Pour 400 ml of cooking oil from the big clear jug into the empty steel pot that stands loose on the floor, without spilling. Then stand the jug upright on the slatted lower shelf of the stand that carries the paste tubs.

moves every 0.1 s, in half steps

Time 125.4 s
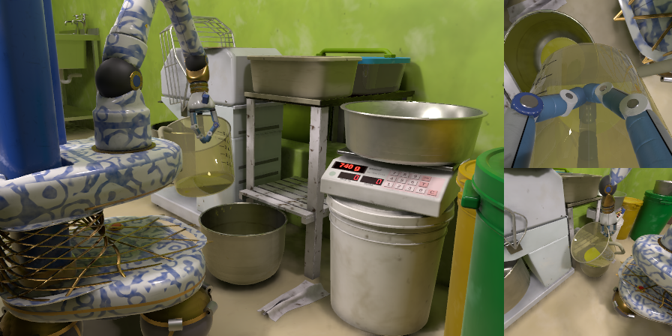C515 R464568588511596473404517521001t500491644i507498646m493504646e435444559

R580490432481502491500e521510501
R577494433481502491500e523512505
R574498435483502492500e524514509
R572500438483502492500e527518515
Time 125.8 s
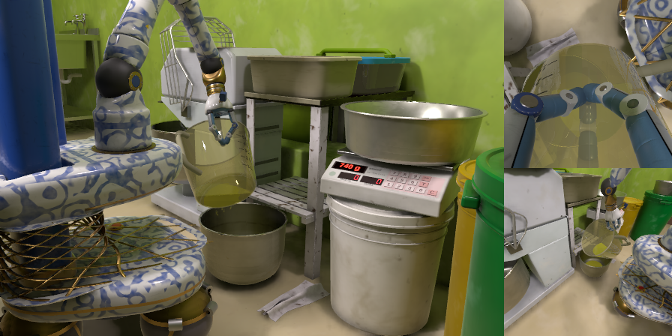C515 R480567573516590459405525519001t500491643i507498646m493504646e439446560

R569502441483502492500e527520518
R563504444486500492500e526524516
R559506449487500493500e525522515
R552506453489500495500e525522515
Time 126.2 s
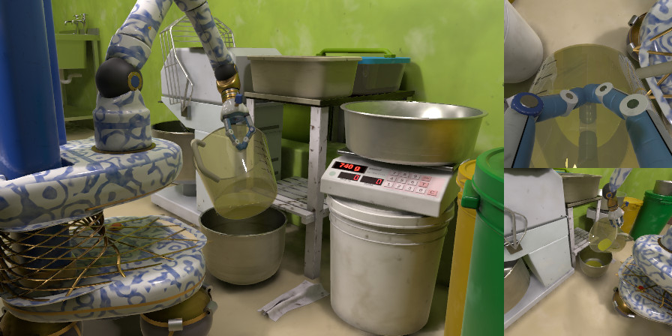C515 R493568562519584449407532517000t500491643i507498646m493504646e445450563

R547504459489502495500e525522515
R536502468491500495500e520520511
R528502477494500497500t500516490e516516509
R519500482497500497500e511512505
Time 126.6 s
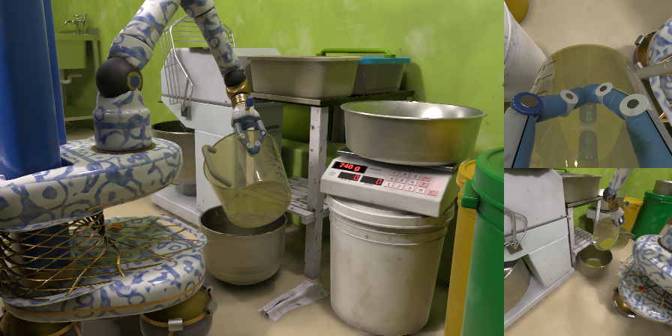C515 R501570554521579443408536515000t500491643i507498646m493504646e449454566

R514500488e509510503
Re506506503
R501494499500500497500e503504500
R500494500e503502500
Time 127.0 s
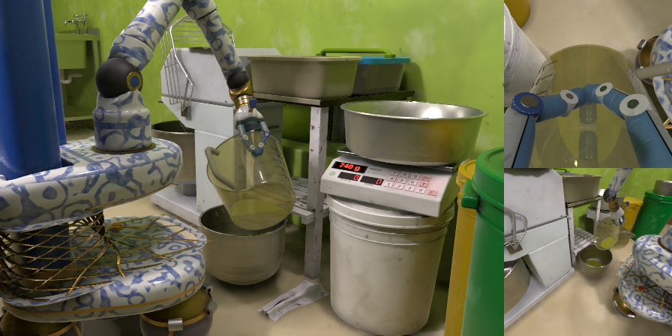C515 R503570553522578441408537515000t500491643i507498646m493504646e449455566

Re503502500
R499496501500500500500
hold
hold
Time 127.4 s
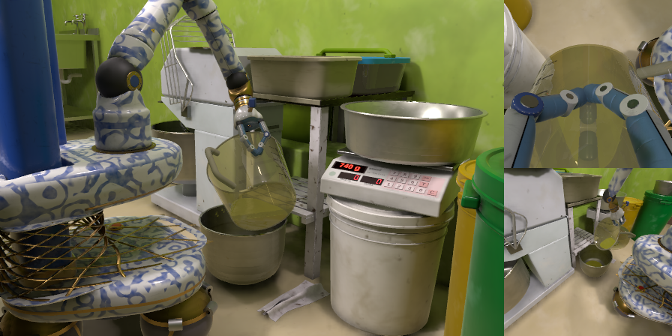C515 R503570553523577440409538515000t500491643i507498646m493504646e450455567

hold
hold
hold
hold
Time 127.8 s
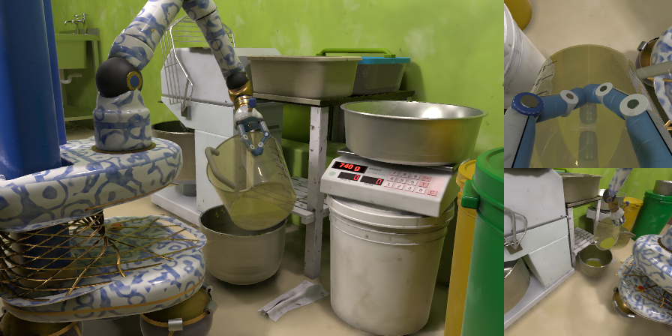C515 R503570553522577440409538515000t500491643i507498646m493504646e450455567

hold
hold
hold
hold
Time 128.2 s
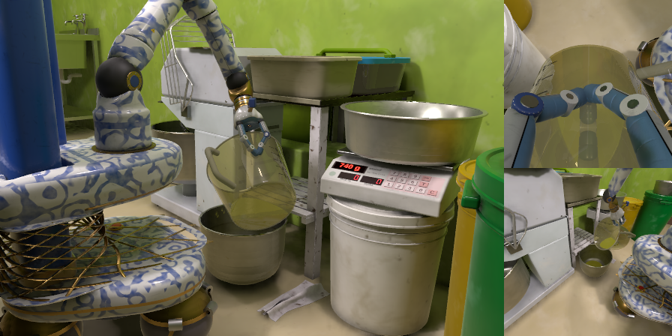C515 R503570553522577440409538515000t500491643i507498646m493505646e450455567

hold
hold
hold
hold
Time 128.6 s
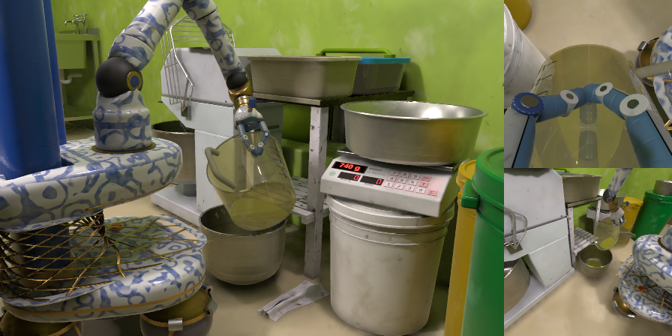C515 R503570553522577440409538515000t500492643i507498646m493505646e450455567

hold
hold
hold
hold
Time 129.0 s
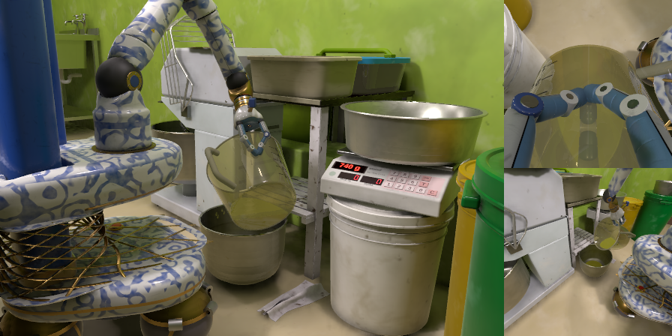C515 R503570553522577440409538515000t500492643i507498646m493505646e450455567

hold
hold
hold
hold
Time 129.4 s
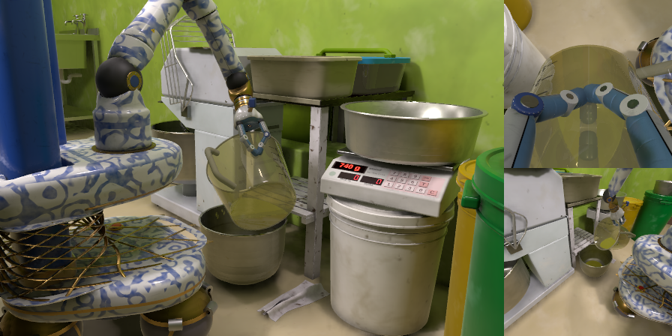C515 R503570553522577440409538515000t500492643i507498646m493505646e450455567

hold
hold
hold
hold
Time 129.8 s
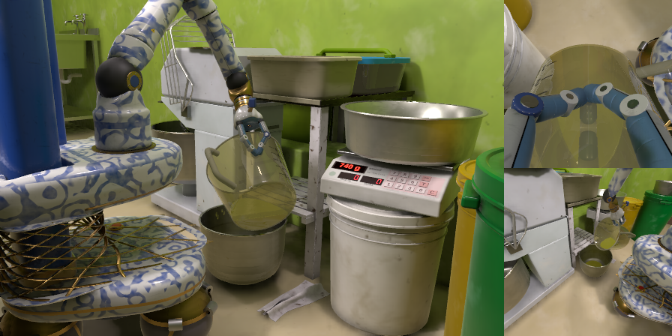C515 R503570553522577440409538515000t500492643i507498646m493505646e450455567

hold
hold
hold
hold
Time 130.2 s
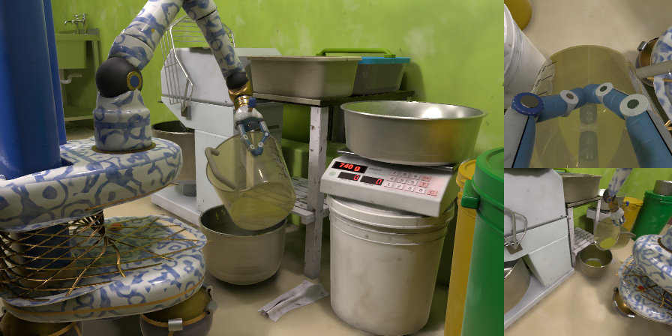C515 R503570553522577440409538515000t500492643i507498646m493505646e450455567

hold
hold
hold
hold
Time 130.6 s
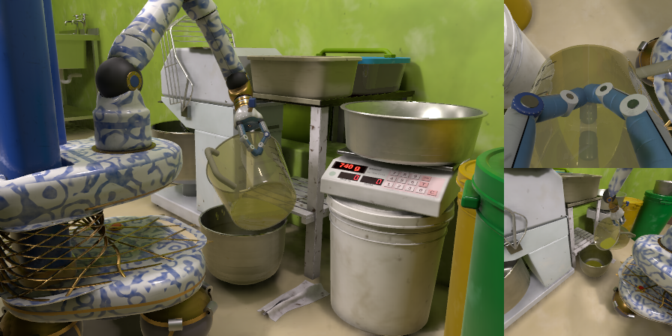C515 R503570553522577440409538515000t500492643i507498646m493505646e450455567

hold
hold
hold
hold
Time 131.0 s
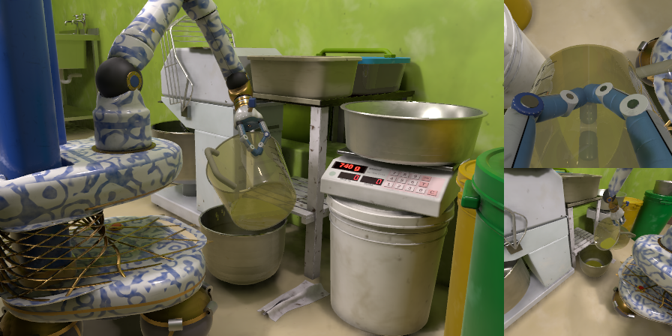C515 R503570553522577440409538515000t500492643i507498646m493505646e450455567

hold
hold
hold
hold
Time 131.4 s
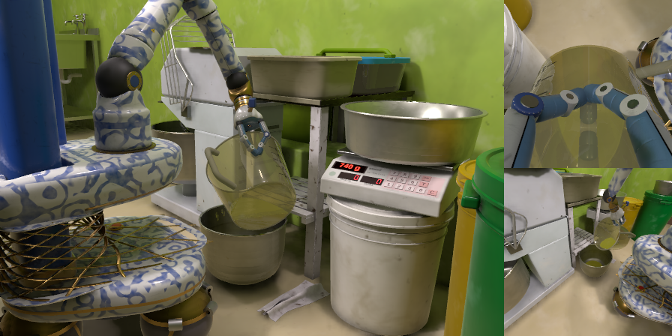C515 R503570553522577440409538515000t500492643i507498646m493505646e450455567

hold
hold
hold
hold
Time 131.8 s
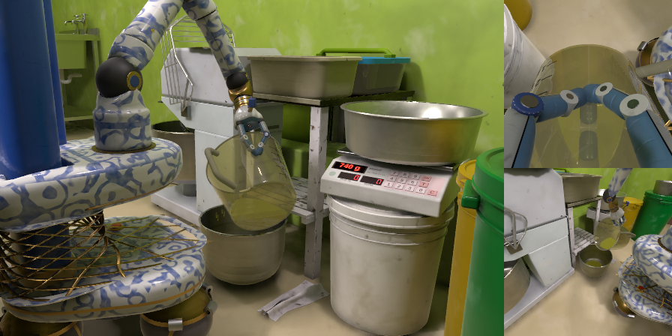C515 R503570553522577440409538515000t500492643i507498646m493505646e450455567

hold
hold
hold
hold
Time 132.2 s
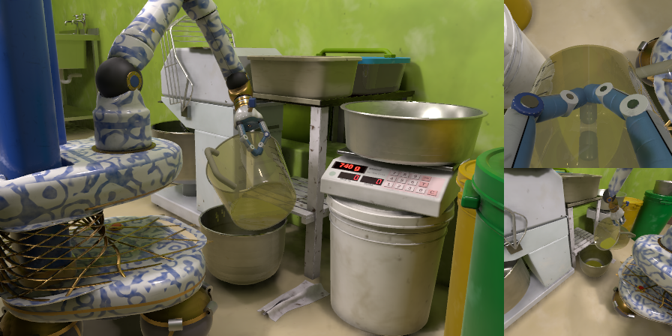C515 R503570553522577440409538515000t500492643i507498646m493505646e450455567

hold
hold
hold
hold
